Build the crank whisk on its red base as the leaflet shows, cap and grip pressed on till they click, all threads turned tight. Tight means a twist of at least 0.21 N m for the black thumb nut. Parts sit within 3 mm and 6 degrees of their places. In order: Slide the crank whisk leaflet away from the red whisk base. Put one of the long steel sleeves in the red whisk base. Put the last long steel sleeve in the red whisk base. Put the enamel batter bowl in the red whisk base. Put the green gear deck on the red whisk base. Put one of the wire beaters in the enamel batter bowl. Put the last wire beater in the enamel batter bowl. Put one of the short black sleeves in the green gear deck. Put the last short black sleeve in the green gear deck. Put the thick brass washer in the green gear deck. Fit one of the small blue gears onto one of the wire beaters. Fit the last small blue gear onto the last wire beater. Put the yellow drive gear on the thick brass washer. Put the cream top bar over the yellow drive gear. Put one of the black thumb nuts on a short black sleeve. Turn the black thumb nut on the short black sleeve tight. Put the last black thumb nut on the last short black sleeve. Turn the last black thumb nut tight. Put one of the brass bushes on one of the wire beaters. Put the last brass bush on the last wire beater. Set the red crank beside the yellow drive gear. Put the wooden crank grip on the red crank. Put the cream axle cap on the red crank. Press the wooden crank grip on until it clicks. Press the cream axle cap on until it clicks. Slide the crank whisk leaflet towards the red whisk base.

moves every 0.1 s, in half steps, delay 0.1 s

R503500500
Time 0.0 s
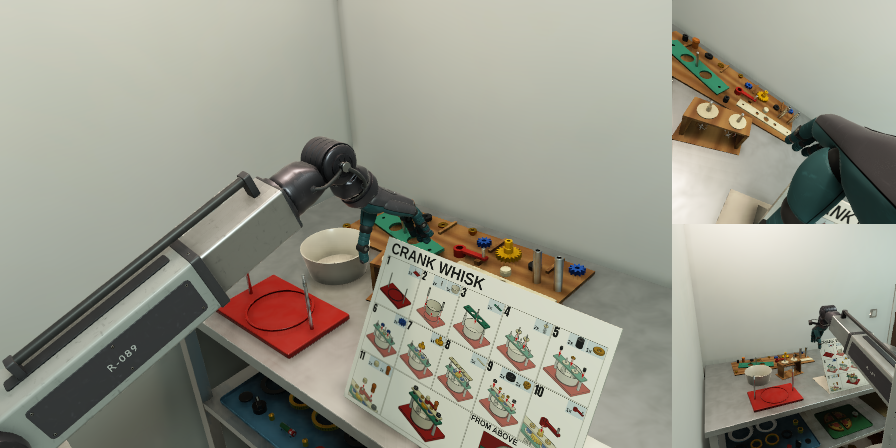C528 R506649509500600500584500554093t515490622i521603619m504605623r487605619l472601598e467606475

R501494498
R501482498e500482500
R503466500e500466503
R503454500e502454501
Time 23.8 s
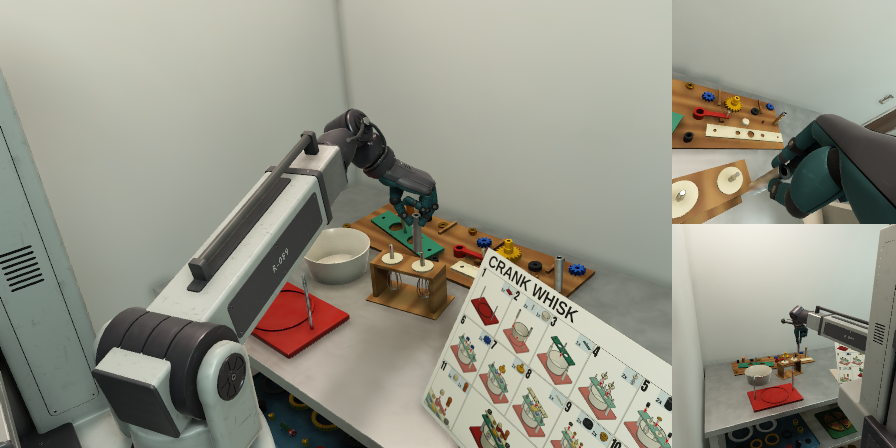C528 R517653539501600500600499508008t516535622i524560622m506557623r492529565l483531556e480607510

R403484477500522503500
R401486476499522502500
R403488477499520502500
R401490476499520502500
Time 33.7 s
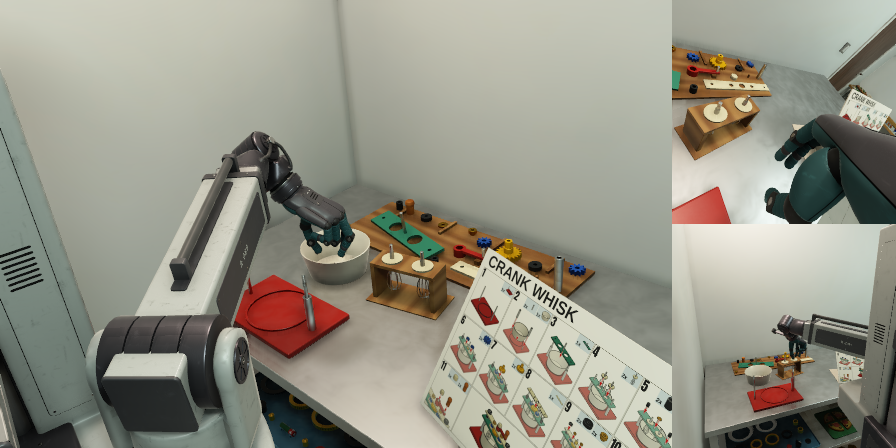C528 R480660530500600501597500476033t515524622i524572623m506572623r491531578l482532570e449613507

R608518514500492497500
R609516515500492497500
R609518515501492498500
R609518515501492498500
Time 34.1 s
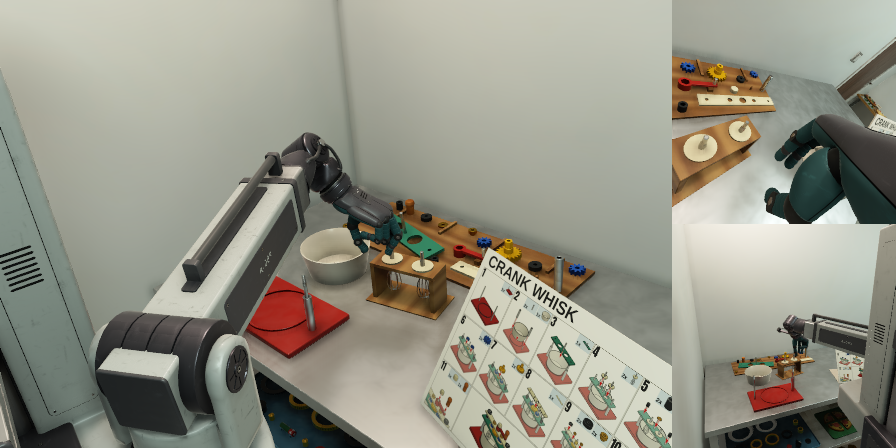C528 R502664533500600500598500482033t515524622i524572623m506572623r491531578l482532570e467616510

R609518515501492498500
R609518515500492500500
R609520515500492500500
R609520515501492498500
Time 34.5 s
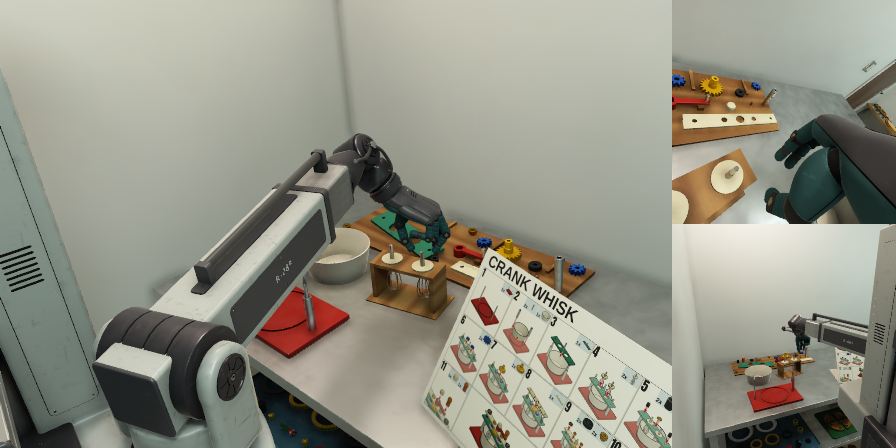C528 R525667537500600500599500488033t515524622i524572623m506572623r491531578l482532570e487618513

R609518515501492498500
R609518515501492498500
R609518515500492497500
R608518514500492497500
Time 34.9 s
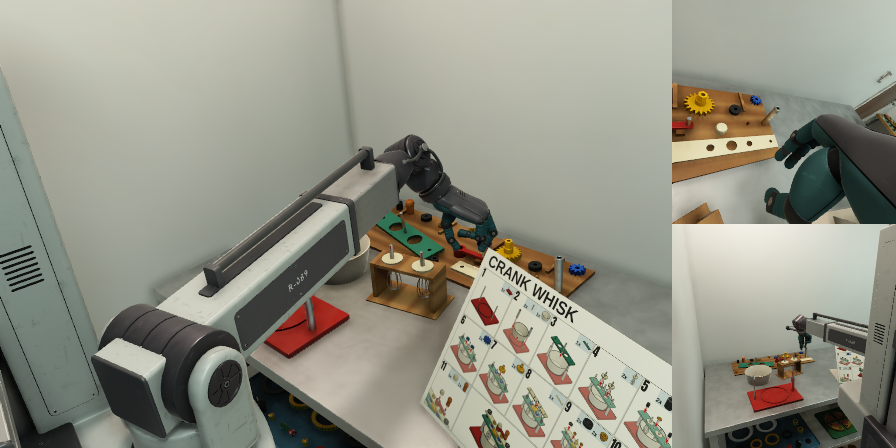C528 R548671540499600500600501494033t515524622i524572623m506572623r491531578l482532570e507621517

R608518514501492498500
R609518515500492500500
R609520515500492500500
R599518514501494498500
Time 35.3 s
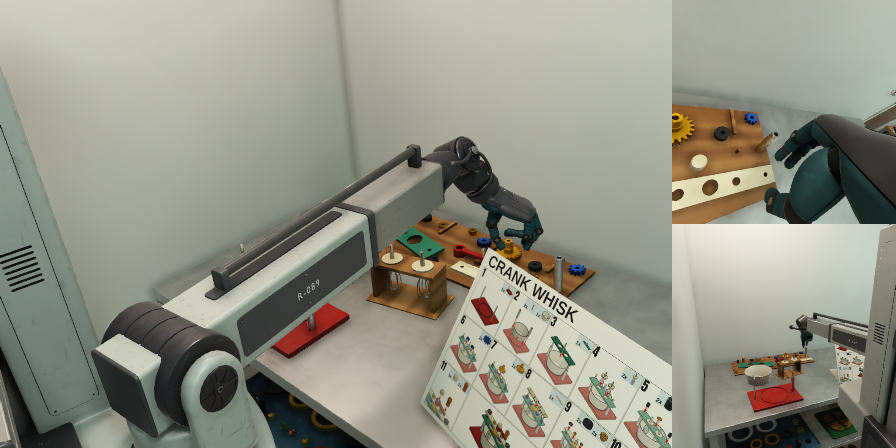C528 R570675544500600500600500500033t515524622i524572623m506572623r491531578l482532570e527624520

R586516511501494498500
R566512508
R545508506501496498500
R526504500
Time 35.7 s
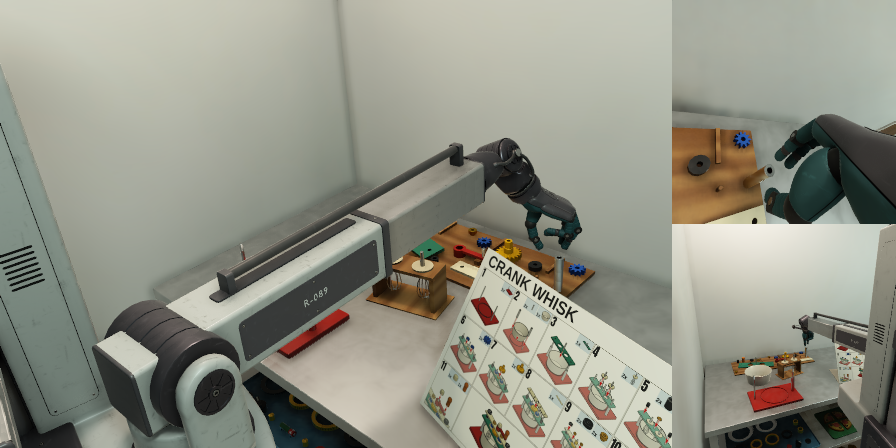C528 R588678547500600500600501504033t515524622i524572623m506572623r491531578l482532570e544627523

hold
hold
hold
hold
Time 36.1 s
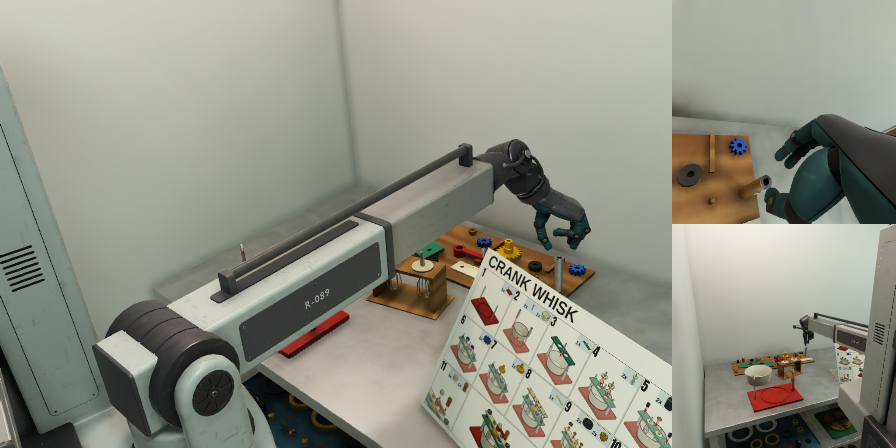C528 R592679547500600500600500505033t515524622i524572623m506572623r491531578l482532570e547628523

hold
R500500500
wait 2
R501500498
R503514497
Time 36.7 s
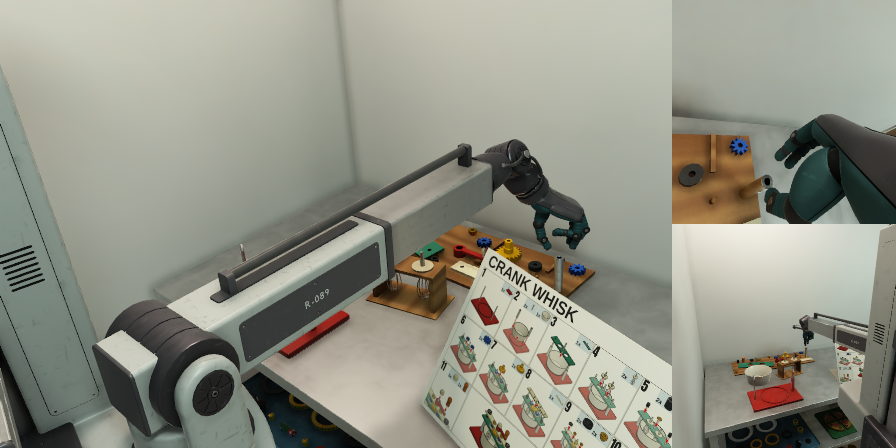C528 R591679547500600500600500505033t515524622i524572623m506572623r491531578l482532570e547628523

R503528497
R503540497
R501544498
R501534498
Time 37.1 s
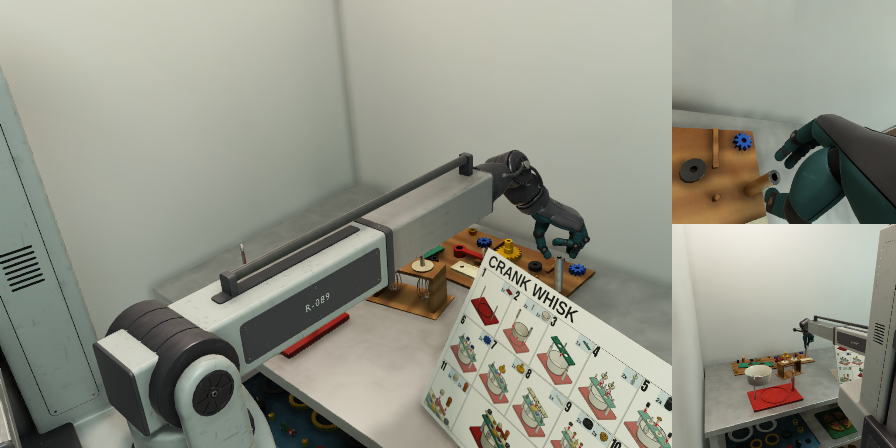C528 R591686547500600500600500505033t515524622i524572623m506572623r491531578l482532570e547632523

R501520498
R501510498
hold
hold
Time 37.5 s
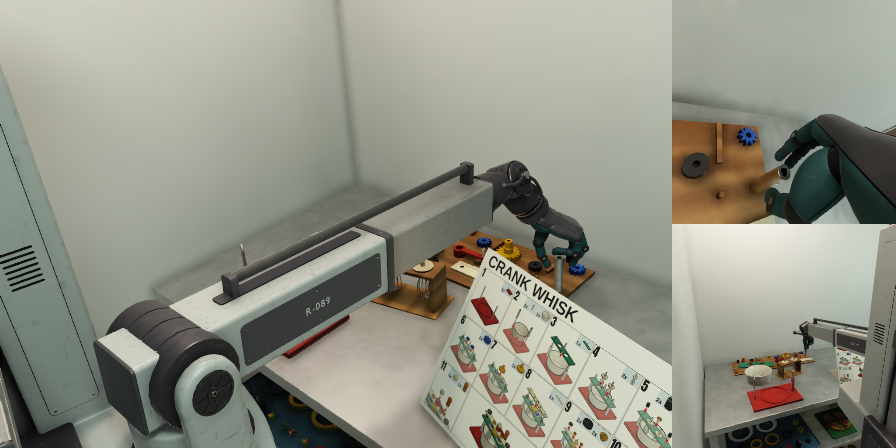C528 R591690547500600500600500505033t515524622i524572623m506572623r491531578l482532570e547637523

hold
Rt500503500i500498500m500496500
Rt500504500i500496500m500494500
hold
Rt500504500i500496500m500494499
Ri500496500m500494499
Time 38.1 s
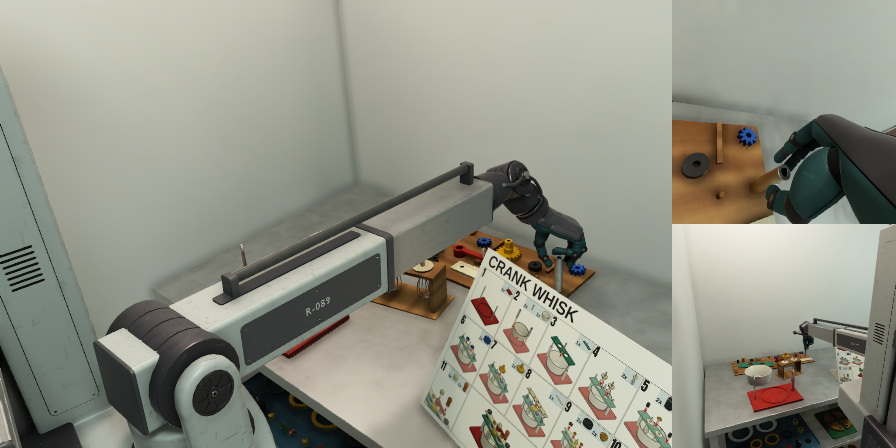C528 R591690547500600500600500505025t515527622i524568623m506566623r491531578l482532570e547637523

Rt500503500i500496500m500495500
Rt500503500i500496500m500496500
Rt500504501i500496500m500496501
Rt500504500i500496499m500495500
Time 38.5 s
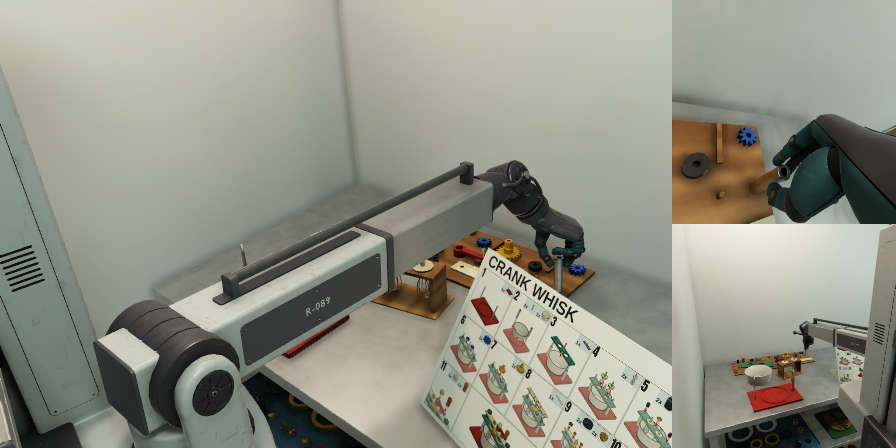C528 R591690547500600500600500505016t515531622i524563623m506560623r491531578l482532570e547637523

Rt500504500i500496499m500495500
Rt500501500m500499500
Ri500499500
Rt500506498i499502500m500496498
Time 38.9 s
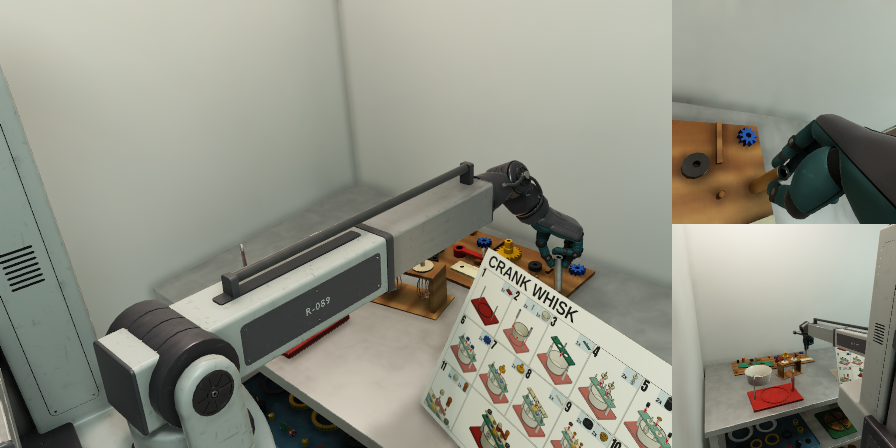C528 R591690547500600500600500505012t515532622i524560622m506558624r491531578l482532570e547637523

Rt501512496i499499500m500493497r501499496l501500497
Rt502516494i499496499m499491496l502499496
Ri499494499m499491496r500499496
Ri499493498m499490496r500499496l502499496
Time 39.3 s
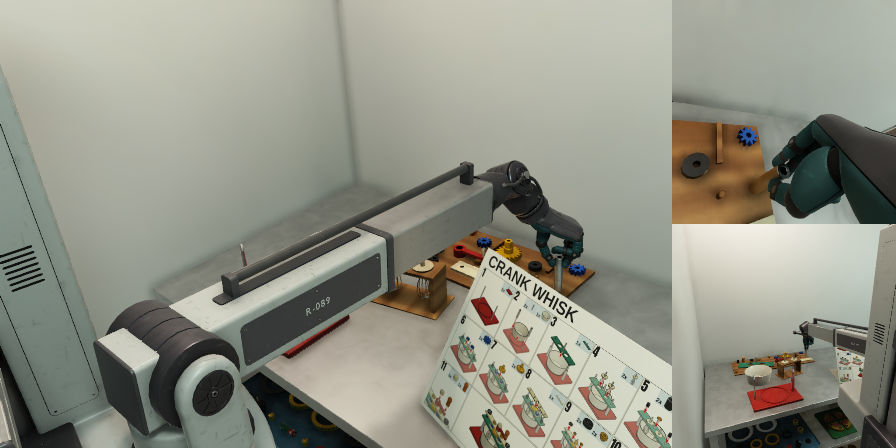C528 R591690547500600500600500505009t516535621i524561623m506557623r492531575l483532567e547637523

Rt500513495r500499496l501499496
Rt499508498i499495499m500494498r500499496
Rt499509497i499496499r500499496l501499496
Rt499509497r500499496
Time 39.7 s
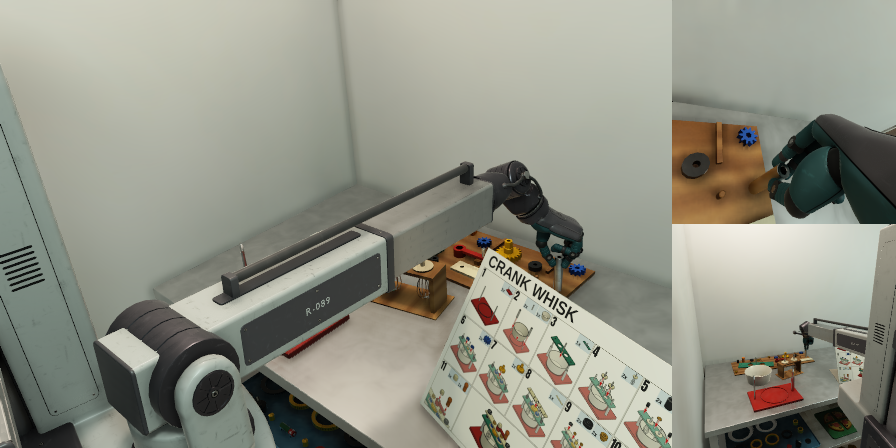C528 R591690547500600500600500505009t516535622i524561623m506556623r492529572l483530562e547637523

R501488498r500499496l501500497
R501468498r500499496
R492450501
R474438507499500502500r500500496l500501499
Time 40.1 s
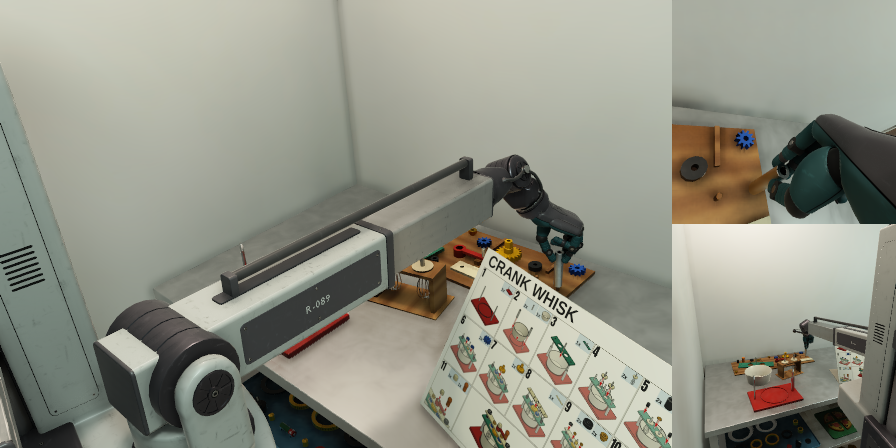C528 R591685547500600500600500505009t515534622i524561623m506556623r492528568l484530559e547634523

R449436515t500511496i499495499m499493497l500501499
R423450522500498500500t500512495m499492496
R406460526500496500500t500514495i499494499r500500497
R403464527m500492496
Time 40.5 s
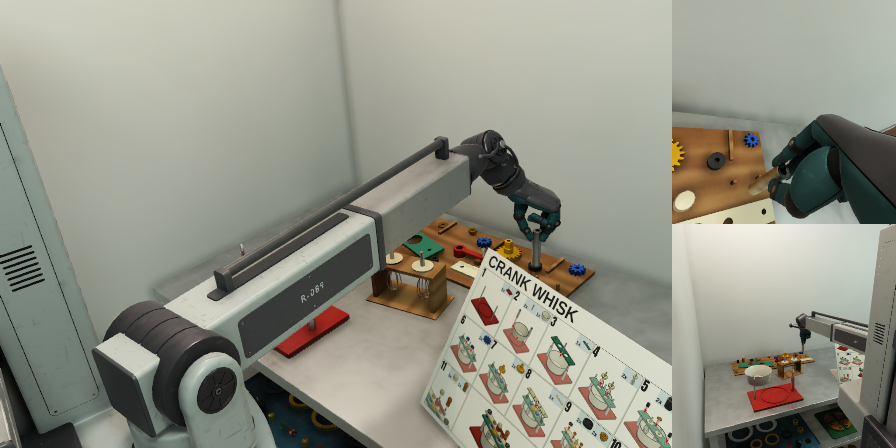C528 R578674551500600500600500506008t515535622i524560622m505556623r492528565l483531557e537624525

R403464527500496503500
R402466525r500501498
R400466524502496501500
R400468521
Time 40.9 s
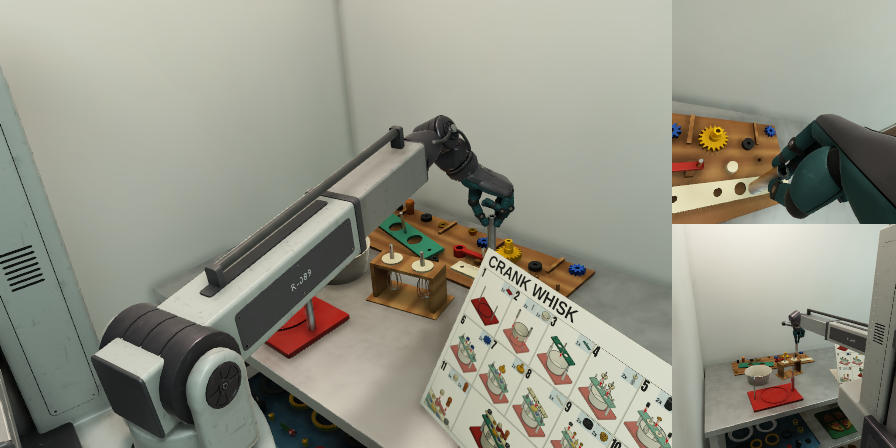C528 R556666556500600500600500508008t515535622i524560622m506556623r492529564l483531557e518617529

R401470520499496502500
R401472520
R399472518499496502500
R396474516
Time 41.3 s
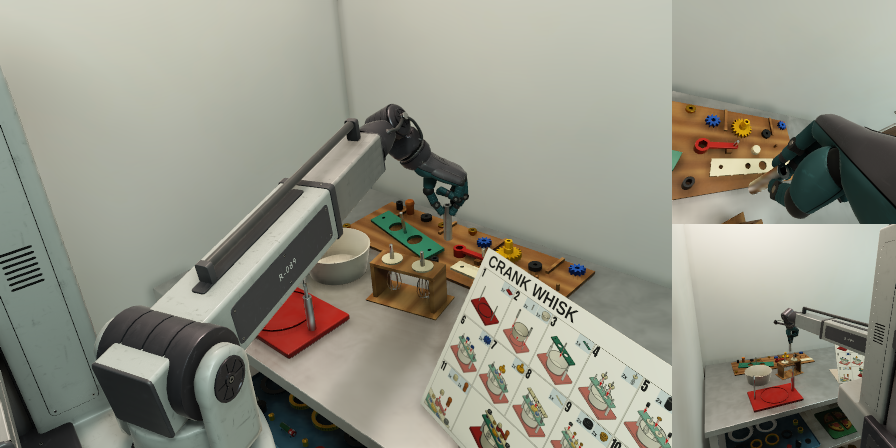C528 R534660561500600500599500511008t515535622i524560622m506556623r493529564l483531557e499612531

R396476516502496501500
R398478514
R396478513500496503500
R396480510
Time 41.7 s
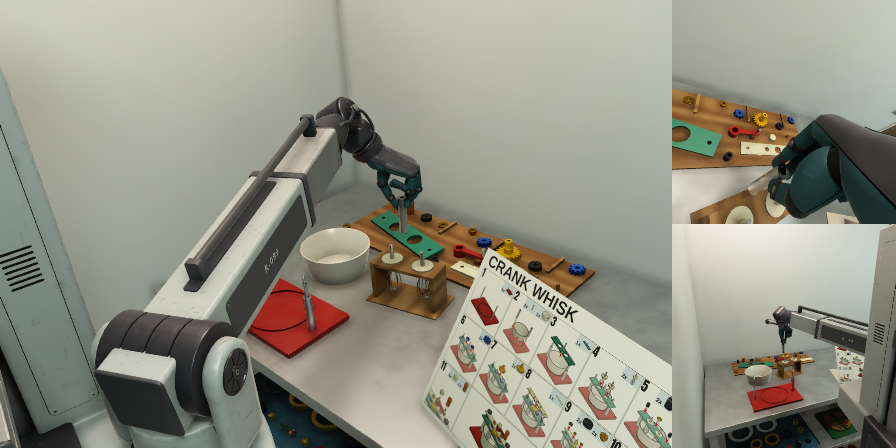C528 R512655564500600500599500513008t515535622i524560622m506556623r493529564l483531557e480608532

R397482509499496502500t499514495
R396484507
R394484506
R394486506500496503500
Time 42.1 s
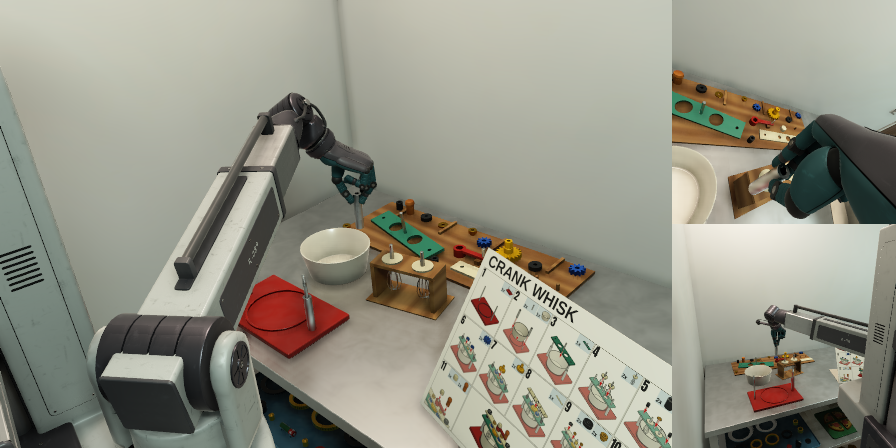C528 R488651566500600500599500515008t515535622i524560622m506556623r493529564l483531557e460605533

R395488505
R395490502500496500500
R395490499
R395492499500496503500
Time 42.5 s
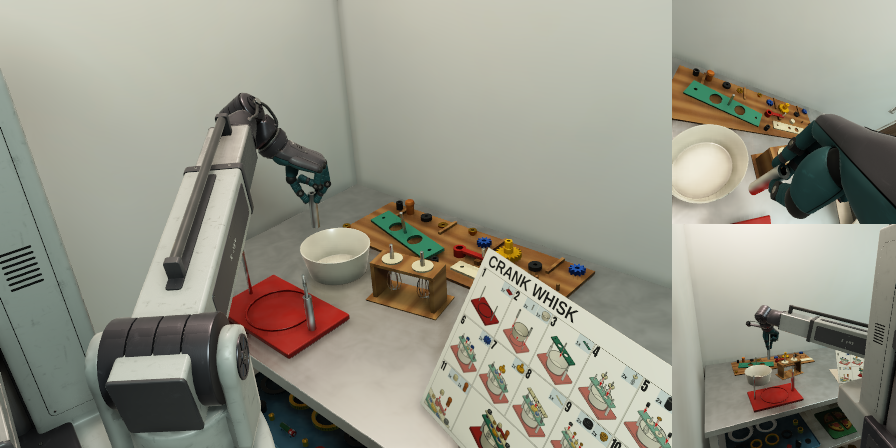C528 R465649566501600500598499518008t515535622i524560622m506556623r493529564l483531557e441603532

R396494497500496503500
R394498496499496502500
R400498496
R414498494499498502500
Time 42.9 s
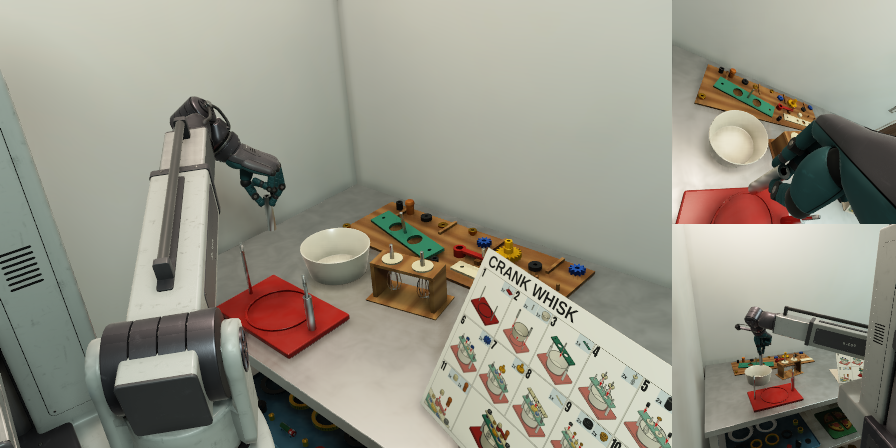C528 R442648565500600500598500521008t515535622i524560622m506556623r493529564l483531557e422602531

R434498495
R458500497500498503500
R478500498
hold
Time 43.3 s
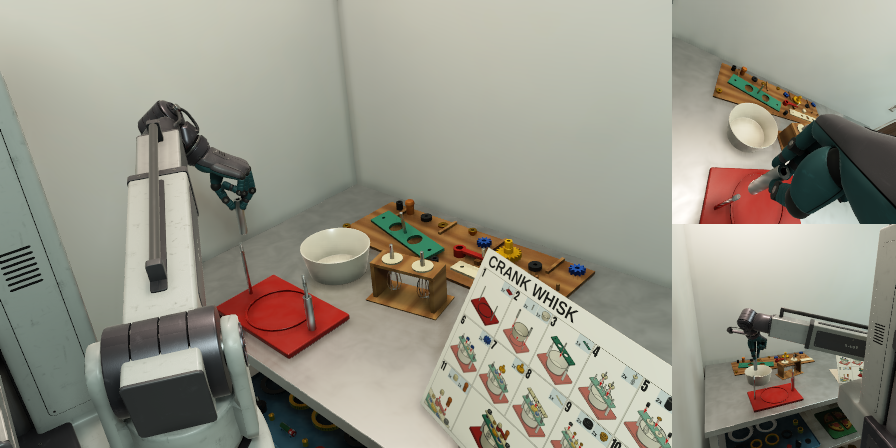C528 R429648564500600500598500522008t515535622i524560622m506556623r493529564l483531557e409602530

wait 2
R503498500
hold
R504498501
hold
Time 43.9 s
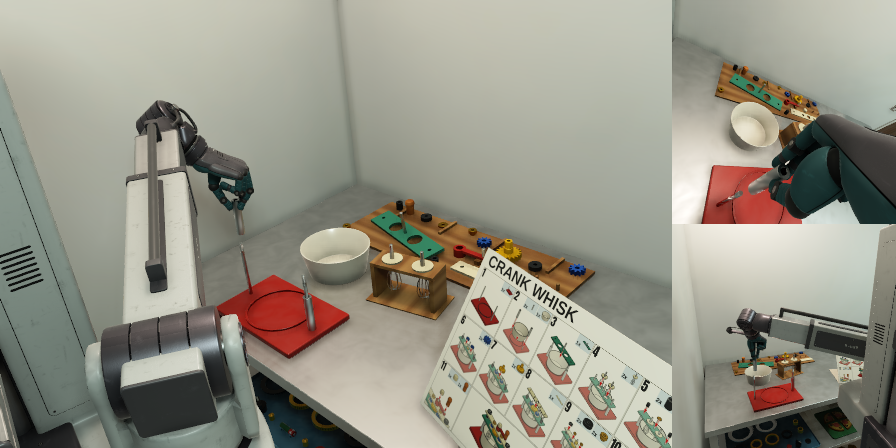C528 R428648564500600500598500522008t515535622i524560622m506556623r493529564l483531557e409601530

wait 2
R503500500
R500504500
R500508500501500498500
R499510502
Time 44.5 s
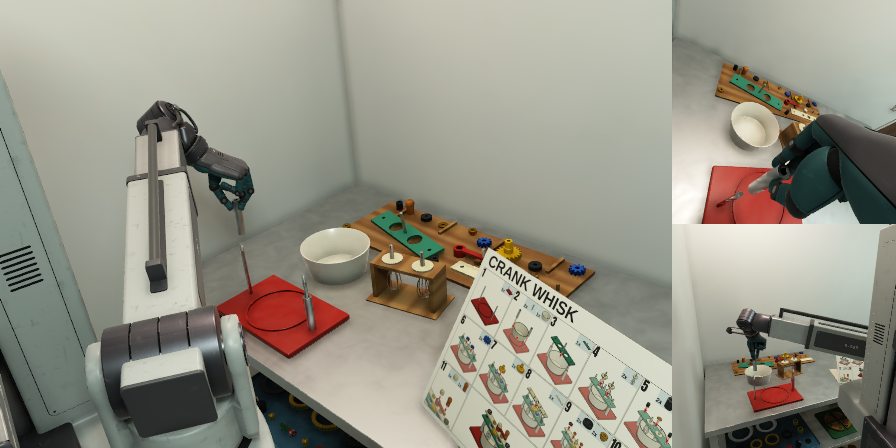C528 R428648565500600500598500522008t515535622i524560622m506556623r493529564l483531557e409602530

R497508500
R497508500
R499508502501500498500
R499508502
